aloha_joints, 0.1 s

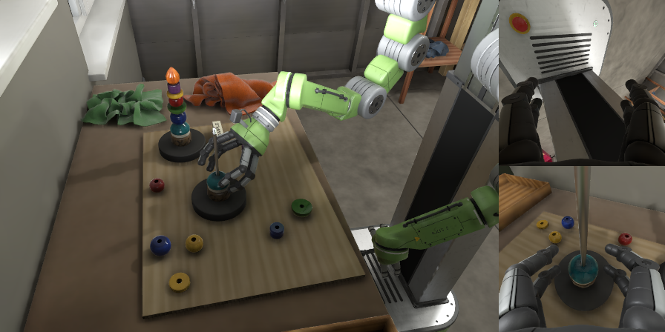R joints -27 -19 58 81 21 -76 112, 586 62 905, 73 37 -57, 45 -89 0, 69, tips 18 -42 147, 18 43 146, -18 43 147, -18 -43 147. L joints -10 -53 40 67 58 -88 108, 88 67 508, -33 -46 -82, 4 -88 48, 126, tips 18 74 147, 18 -74 147, -18 -74 147, -18 74 147. Torso joints 610. Base. Camera 624 698 1489, -13 -74 -66, -99 17 0
[-0.169, -0.918, 0.695, 1.171, 1.006, -1.530, 1.884, 1.00, 0.018, 0.074, 0.147, 0.018, -0.074, 0.147, -0.018, -0.074, 0.147, -0.018, 0.074, 0.147, -0.476, -0.328, 1.007, 1.413, 0.367, -1.334, 1.959, 0.55, 0.018, -0.042, 0.147, 0.018, 0.043, 0.146, -0.018, 0.043, 0.147, -0.018, -0.043, 0.147, 0.610, 0.000, 0.000, 0.000]

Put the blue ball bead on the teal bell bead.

[-0.170, -0.919, 0.695, 1.171, 1.006, -1.529, 1.884, 1.00, 0.018, 0.074, 0.147, 0.018, -0.074, 0.147, -0.018, -0.074, 0.147, -0.018, 0.074, 0.147, -0.502, -0.452, 1.039, 1.520, 0.351, -1.356, 1.990, 0.55, 0.018, -0.043, 0.147, 0.018, 0.042, 0.147, -0.018, 0.043, 0.146, -0.018, -0.043, 0.147, 0.610, 0.000, 0.000, 0.000]
